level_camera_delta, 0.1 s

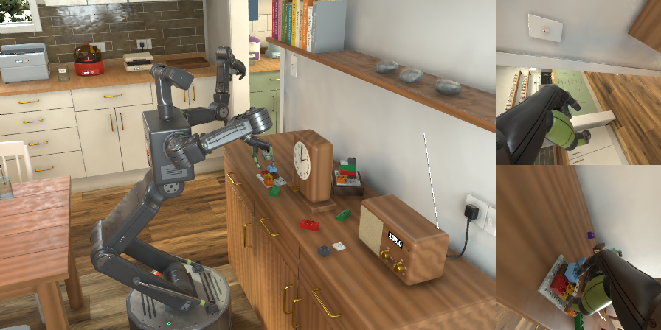R 65 828 1822, 18 85 -49, 93 1 36, 27, tips 15 18 124, 14 76 125, 7 43 74, -10 40 64, -21 39 58. L -77 584 2434, -26 79 55, -91 -1 -42, 26, tips 15 -18 124, 15 -75 126, 7 -43 74, -10 -40 66, -22 -39 59. Base. Camera 888, -1 41 91, 100 2 0

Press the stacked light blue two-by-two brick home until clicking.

R498513498499501502499t500500500i501500500m500501499r500500502l500500501 L500500500500500500499t500500500i500500500m500500500r500500500l500500500 B500500500
